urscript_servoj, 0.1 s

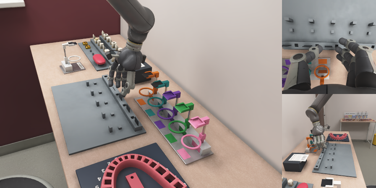R joints -29 60 -1 77 -16 68 -113, 566 285 945, -24 -9 -97, -51 86 4, 41, tips 0 -33 176, 30 39 178, 0 31 177, -30 38 178. Torso joints 926. Base. Camera 722 -515 1463, -8 83 -56, 99 12 4
servoj([-0.5100, 1.0416, -0.0176, 1.3472, -0.2706, 1.1906, -1.9761])
rq_move(187)
set_thumb([0.000, -0.033, 0.176])
set_index([0.030, 0.039, 0.178])
set_middle([0.000, 0.031, 0.177])
set_ring([-0.030, 0.038, 0.178])
set_torso([0.926])
set_base([0.000, 0.000, 0.0000])

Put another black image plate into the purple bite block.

servoj([-0.5096, 1.0451, -0.0166, 1.3465, -0.2713, 1.1886, -1.9755])
set_index([0.030, 0.038, 0.178])
set_base([0.000, 0.000, -0.0003])
